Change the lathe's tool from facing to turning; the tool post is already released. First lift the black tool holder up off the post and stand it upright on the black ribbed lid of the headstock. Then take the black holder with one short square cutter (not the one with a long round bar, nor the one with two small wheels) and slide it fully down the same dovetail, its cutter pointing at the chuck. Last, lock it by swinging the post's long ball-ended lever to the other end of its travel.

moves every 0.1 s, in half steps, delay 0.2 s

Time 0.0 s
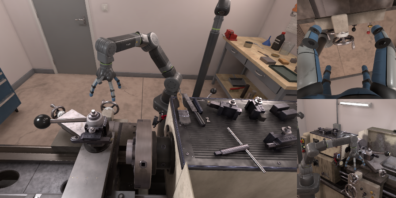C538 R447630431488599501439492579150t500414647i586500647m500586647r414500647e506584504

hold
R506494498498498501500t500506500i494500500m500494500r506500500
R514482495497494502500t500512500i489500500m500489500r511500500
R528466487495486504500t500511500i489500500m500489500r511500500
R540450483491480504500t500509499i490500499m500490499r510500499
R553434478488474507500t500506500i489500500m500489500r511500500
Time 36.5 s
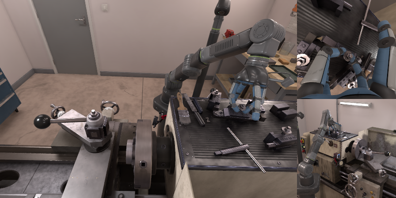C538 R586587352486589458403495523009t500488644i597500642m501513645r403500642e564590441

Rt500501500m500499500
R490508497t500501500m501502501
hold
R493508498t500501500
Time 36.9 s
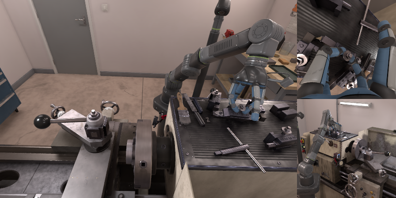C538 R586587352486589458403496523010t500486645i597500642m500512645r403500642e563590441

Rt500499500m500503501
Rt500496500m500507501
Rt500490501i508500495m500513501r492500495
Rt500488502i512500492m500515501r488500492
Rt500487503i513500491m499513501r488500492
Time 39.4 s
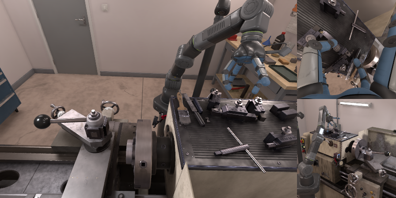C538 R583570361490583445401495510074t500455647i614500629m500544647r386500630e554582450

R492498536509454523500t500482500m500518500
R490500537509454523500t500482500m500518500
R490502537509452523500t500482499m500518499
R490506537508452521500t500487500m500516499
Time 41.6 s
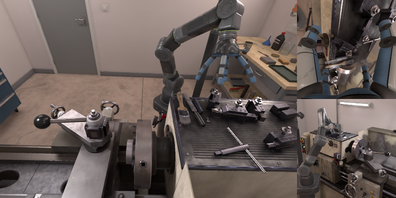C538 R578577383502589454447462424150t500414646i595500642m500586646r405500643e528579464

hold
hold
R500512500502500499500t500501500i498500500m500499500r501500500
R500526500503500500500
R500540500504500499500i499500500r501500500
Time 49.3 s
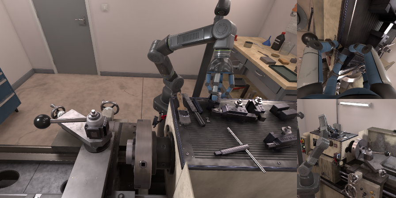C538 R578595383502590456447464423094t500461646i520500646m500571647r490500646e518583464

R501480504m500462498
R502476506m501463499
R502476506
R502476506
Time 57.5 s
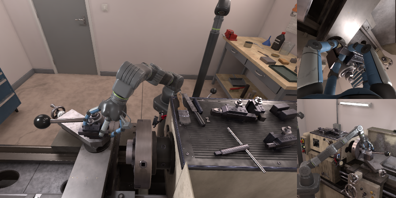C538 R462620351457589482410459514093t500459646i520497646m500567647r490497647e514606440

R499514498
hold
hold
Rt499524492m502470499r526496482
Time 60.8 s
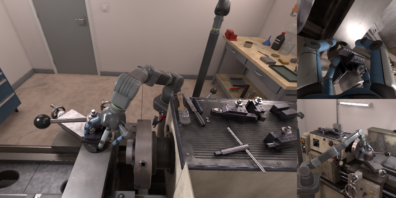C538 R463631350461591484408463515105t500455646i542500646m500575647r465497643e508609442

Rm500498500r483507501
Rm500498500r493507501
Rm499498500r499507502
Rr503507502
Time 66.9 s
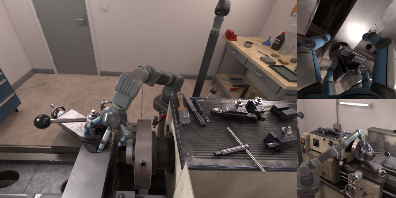C538 R464630350462591484408464515133t500434647i565500647m498583648r440503646e508608442

Rt500494500m497495502r485518491
Rt500498500m496497501r498508498
R496504501m496499500r507501504
R498492501t500501500m496501499r513498507
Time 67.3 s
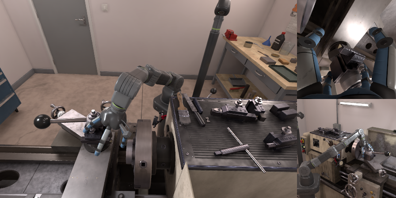C538 R463630351461591485408463516145t500420647i580500647m500581650r400520636e508608442

R500478500497500500500m496502498r517496508
R502462499496500501500m496504498r520495509
R504448499494500502500m496506497r524495509
R503438500492498506500m501505498r522497507
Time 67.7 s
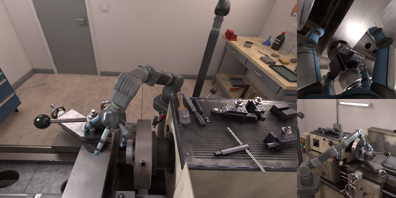C538 R462629351461591485408463515143t500420647i581500647m500579650r400517637e509608442

R506424501487498509500m503503499r522496507
R506412501482498513500r523496507
R502404506479498513500t500499500m502500500r519492507
R482408526481500514500t500504500i494500500m501494500r499492501
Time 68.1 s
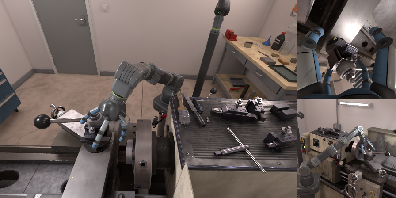C538 R462619352458589480409461517149t500420647i581500647m498585647r410510642e512605442

R460414544482500516500t500510500i489500500m501488500r491494499
R437426559482502516500i489500499r492497498
R424436566481504514500t500508499i489500499m500490499
R413454561475508506500t500506499i489500499m500490499r498500499e450488584
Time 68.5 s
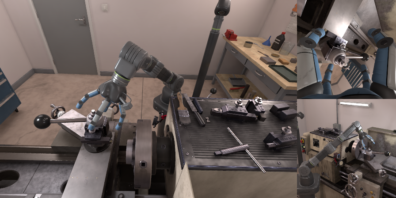C538 R460602355451581469413455522138t500425647i574500647m500579647r423501648e511598450

R408474550466512498500t500505500i487500501m500489500
R407496536460516490500t500505500i487500501m500488500
R416510524458518484500t500505500i487500500m500488500
R420518516457518482500t500506500i490500500m500488500
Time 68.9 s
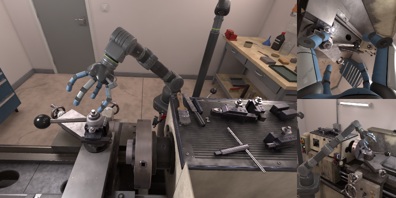C538 R444592365445573459417456533115t500434646i560500646m500565647r419500647e502594465

R423520514457518482500t500506500i495500500m500488500
R425524513459518481500t500506500i497500500m500495500
R424526511460518482500t500506500m500495500
R432532502467514485500t500506500
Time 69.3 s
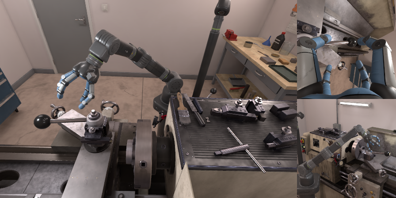C538 R429594369447566447418476552094t500441646i547500647m500551647r418500647e494598475

R444542491477510489500t500506500
R463544483489506495500
R474538482t500504500
R488522487t500503500i494500499m500494499r507500502
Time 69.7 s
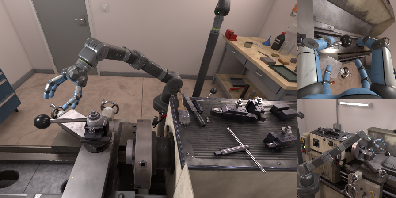C538 R417600369448559438422497563082t500449646i546500647m500547647r418500647e488604480

R495512494500500500500t500500501i499500500m500499500r501500500
Rt500502500i501500500m500501500r505500500
R500500500r508500499
Rr510500499
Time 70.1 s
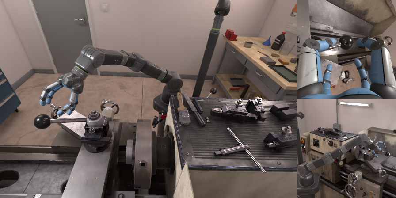C538 R413605367447558438423498564075t500452647i543500646m500544646r422500648e486607479

Rr511500499
Rr512500500
Rr513500500
Rr513500500
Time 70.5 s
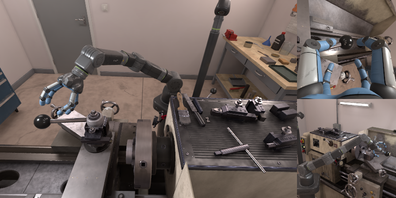C538 R413605367447558438423498564076t500454646i546500646m500546646r432500646e486607479

R499502498r512500500
R493510490t500505499i493500499m500493499r506500500
R483518480t500513497i481500496m500481496r516500498
R475528469t500499500i501500500m500501500r504500500
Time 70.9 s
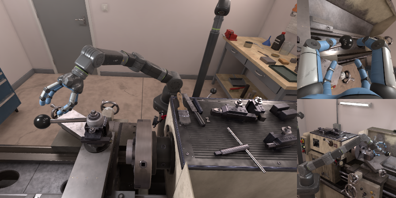C538 R413605367447558438423498564076t500454646i546500646m500546646r448500646e486607478

R468532464
R466538460i511500502
R467534462
R475530469
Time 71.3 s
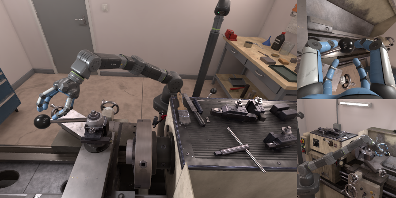C538 R409609362448558438423498564068t500457646i541500646m500541646r455500646e486610472

R481522477
R489512488
hold
hold
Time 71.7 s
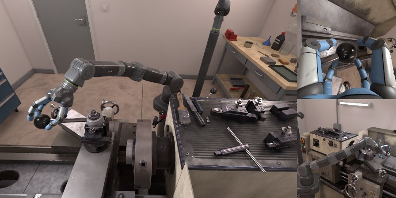C538 R404615356448558438423498564075t500455646i546500647m500545646r454500646e489615461

Rt500503500i497500500m500497500r503500500
R500500500t500504500i495500500m500495500r505500500
Rt500504500i495500500
Rt500504500i495500500m500496500r505500500
Rt500504500i495500500m500495500r505500500
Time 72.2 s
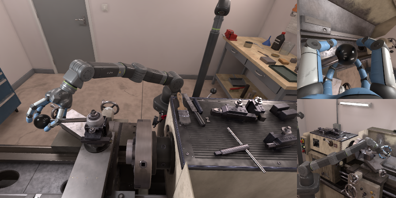C538 R404616355447558438423498564070t500457646i544500647m500543646r456500646e489615460

Rt500504500i495500500r505500500
Rt500504500i495500500m500496500r505500500
Rt500504500i495500500m500496500r505500500
Rt500499500i495500500m500496500r505500500
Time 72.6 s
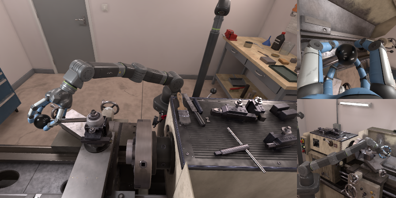C538 R403616355447558438423498564060t500462646i538500647m500538646r462500646e489615460

Ri500500499m500496500r505500500
Rt500499500i500500499m500496500r505500500
Rm500496500r499500500
Ri499500500m500499500r502500499
Rt500509498i486500496m500488496r514500495
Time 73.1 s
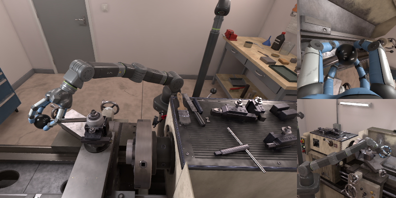C538 R403616355447558438423498564054t500462646i536500646m500532647r467500647e489615460

Rt500517494i475500491m500477490r526500489
Rt500521492i469500486m500470485r532500485
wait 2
R500496510500506497500
R498496521504512495500
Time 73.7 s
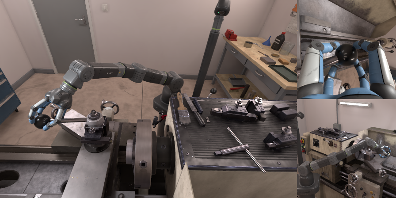C538 R403616355447558438423498564048t500465646i534500646m500530646r470500646e489615460

R496496538506522491500
R497496550507530490500
R499496560507536490500
R501496566507538490500
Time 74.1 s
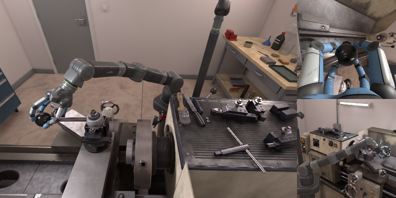C538 R403616359444561444429500570048t500465646i534499646m501529646r470500646e490614460

R505496568506540491500i471501487m498472486
R510498567504540495500
R515498568502542496500
R518498569502542496500
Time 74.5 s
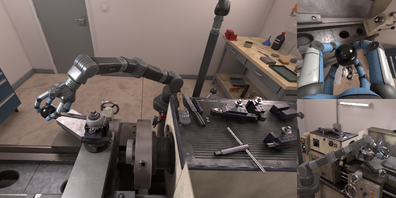C538 R402616370436566460447500585048t500465646i533500645m501529645r469500647e489610465

R522498568502542496500
R527498564500542497500
R532498564500544497500e513476521
R534498560500542497500i472501488m498473487r531499483
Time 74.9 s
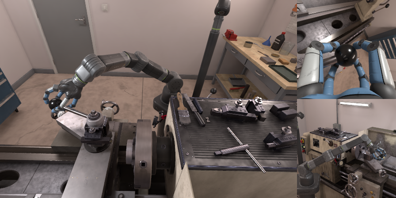C538 R405616383428566478470500595048t500465646i533500645m501529645r469500647e490604473

R535498554500540497500
R534498547500536497500
R527498537500528497500
R521498525500520497500
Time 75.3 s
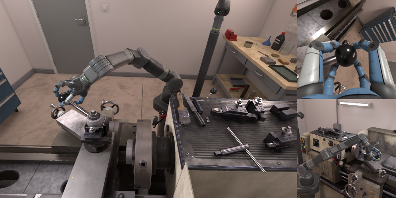C538 R410616393425566496495500600048t500465646i533500645m500529645r469500647e492599477

R511498515
hold
hold
hold
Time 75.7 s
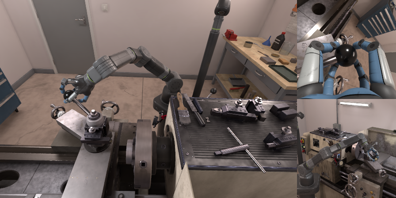C538 R413616398425566505506500600048t500465646i533500645m500529645r469500647e494597477

R504498505499504498500
R506498508499506498500
R507498510499508498500
R509498508i472503489m497475488
hold
R508496507500504497500
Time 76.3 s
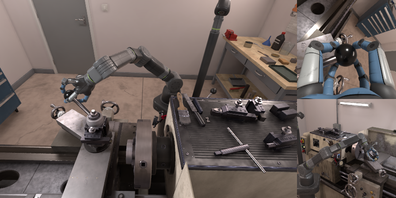C538 R414616398425566506508500600048t500464646i533498645m501528645r470499647e494597477

hold
hold
Rt500522491m496476489
R506496508500502497500t500517494i478503492m497482492r524500488
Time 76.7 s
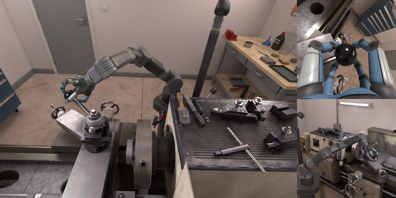C538 R414616398425566507509500600048t500464646i534498646m501528645r470499647e494597477

R504496505500500497500t500506498i492501498m499494498r509500497
R500496500500496497500t500499500i501500500m500501500r499500500
hold
R502496499t500499500i501500500m500502500r499500500
R512490499t500498500i502500500m500502500r499500500
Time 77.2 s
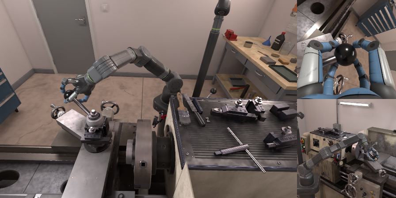C538 R414616398425566506508500600052t500461646i535498646m501529646r468499647e494597477

R523478498t500495500i506500500m500507500r494500499
R539464496t500488500i513501500m500516500r483501498
R549454496t500488500i513502500m499517500r481501498
R556446496t500494500r488501499
